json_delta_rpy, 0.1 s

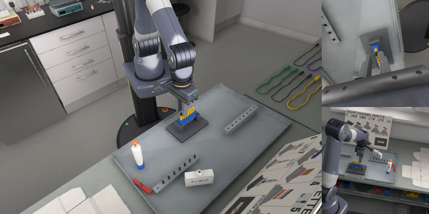R 481 -28 120, 0 0 -100, -97 -25 0, 20. Base. Camera 990 -292 669, -69 25 -68, 41 91 -8

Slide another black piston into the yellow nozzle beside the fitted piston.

{"arm": {"position": {"x": 12.8, "y": -11.9, "z": 2.2}}}
